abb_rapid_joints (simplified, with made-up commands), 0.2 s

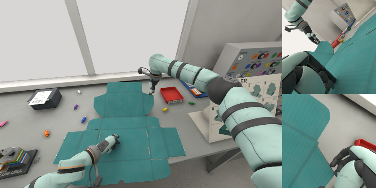R joints 90 44 -73 59 120 -104 93, 609 -191 103, -48 24 -84, 75 -38 -54, 28, tips 13 9 91, 14 63 89, 5 37 63. L joints 28 42 -50 126 22 -44 46, 412 18 9, 34 -38 -86, -58 64 -51, 0, tips 17 -37 68, 14 -42 105, 5 -37 63. Torso joints 224. Base. Head -13 32. Camera 155 -19 518, 74 -19 -64, -22 -98 3
T_ROB_R: MoveAbsJ [90.0,44.3,-73.4,59.1,119.9,-103.8,92.7], v10, fine, tool0;
T_ROB_R: g_MoveTo 28.0;
T_ROB_R: Set_thumb [12.6,9.2,91.2];
T_ROB_R: Set_index [13.8,62.8,89.4];
T_ROB_R: Set_middle [5.3,36.7,62.6];
T_ROB_L: MoveAbsJ [28.3,42.3,-49.7,126.3,22.0,-44.4,45.8], v10, fine, tool0;
T_ROB_L: g_MoveTo 0.0;
T_ROB_L: Set_thumb [17.2,-37.4,67.9];
T_ROB_L: Set_index [14.1,-42.3,105.1];
T_ROB_L: Set_middle [4.9,-36.8,62.6];
Set_torso [224.4];
Set_base [0.0,0.0,0.0];
Set_head [-12.7,31.9];

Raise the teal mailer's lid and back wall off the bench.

T_ROB_R: MoveAbsJ [89.5,43.6,-73.4,58.4,118.5,-102.7,92.2], v40, fine, tool0;
T_ROB_R: g_MoveTo 26.3;
T_ROB_R: Set_thumb [12.4,8.8,91.4];
T_ROB_R: Set_index [13.6,59.4,91.4];
T_ROB_R: Set_middle [5.3,36.1,62.1];
T_ROB_L: MoveAbsJ [28.6,41.4,-50.4,124.2,21.7,-43.9,45.3], v50, fine, tool0;
T_ROB_L: Set_thumb [17.2,-37.6,68.0];
T_ROB_L: Set_index [12.2,-49.4,105.9];
T_ROB_L: Set_middle [4.9,-36.8,62.5];
Set_torso [223.6];
Set_base [0.1,0.1,0.0];
